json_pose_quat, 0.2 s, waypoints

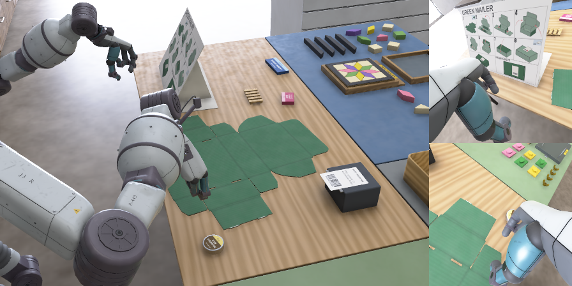R 604 -190 104, 12 32 -94, 10 -95 -30, 37, tips 23 19 144, 23 97 144, 8 55 93. L 562 404 180, 0 -17 -98, -77 -63 11, 35, tips 23 -19 144, 23 -95 140, 9 -54 93. Base. Camera 301 -1141 941, 29 76 -58, 92 -38 -4
{"right": {"position": [0.604, -0.190, 0.104], "rotation": [0.157, -0.984, -0.039, -0.067], "gripper": 0.037, "thumb": [0.023, 0.019, 0.144], "index": [0.023, 0.097, 0.144], "middle": [0.008, 0.055, 0.093]}, "left": {"position": [0.562, 0.404, 0.180], "rotation": [0.079, 0.902, -0.422, 0.038], "gripper": 0.035, "thumb": [0.023, -0.019, 0.144], "index": [0.023, -0.095, 0.140], "middle": [0.009, -0.054, 0.093]}, "base": [0.000, 0.000, 0.000]}

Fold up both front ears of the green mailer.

{"right": {"position": [0.605, -0.191, 0.094], "rotation": [0.157, -0.985, -0.035, -0.068], "gripper": 0.029, "thumb": [0.023, 0.025, 0.144], "index": [0.024, 0.089, 0.138], "middle": [0.008, 0.055, 0.091]}, "left": {"position": [0.572, 0.365, 0.154], "rotation": [0.093, 0.932, -0.348, 0.045], "gripper": 0.025, "thumb": [0.023, -0.023, 0.145], "index": [0.025, -0.090, 0.138], "middle": [0.009, -0.054, 0.091]}}
